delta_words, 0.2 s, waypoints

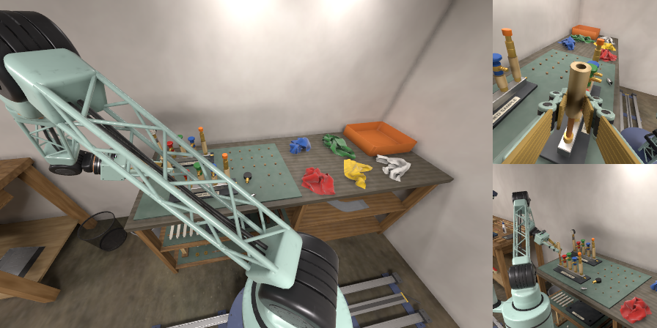R -390 550 593, 82 44 37, 41 0 -91, 28. Base. Head -45 41. Camera 766, 0 66 75, 100 0 0

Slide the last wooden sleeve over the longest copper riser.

R left 1 down 36 tipaway 0 close 28 B500500500
